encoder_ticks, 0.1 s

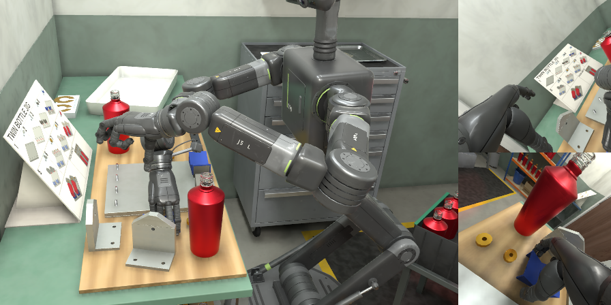R joints 79 -5 -85 59 95 -56 -37, 471 198 32, 0 0 -100, -8 100 0, 74, tips 15 2 124, 24 91 126, 7 91 125, -10 40 66, -22 39 59. L joints 92 68 -70 100 90 -45 3, 573 281 287, 36 -22 -91, -78 46 -42, 96, tips 16 12 123, 24 -105 124, 6 -106 125, -10 -40 66, -21 -39 60. Torso joints 254. Base. Camera 545 1196 762, -19 -87 -46, -98 19 5
2948,1986,1076,2722,3132,1413,1625,74,15,2,124,24,91,126,7,91,125,-10,40,66,-22,39,59,3091,2821,1248,3189,3068,1533,2080,96,16,12,123,24,-105,124,6,-106,125,-10,-40,66,-21,-39,60,254,0,0,2048

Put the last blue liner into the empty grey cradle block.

2948,1986,1076,2722,3132,1413,1625,66,15,7,124,24,87,126,7,86,125,-10,40,65,-21,39,59,3091,2821,1248,3189,3068,1533,2080,96,16,12,123,24,-106,125,6,-107,125,-10,-40,66,-21,-39,60,254,0,0,2048
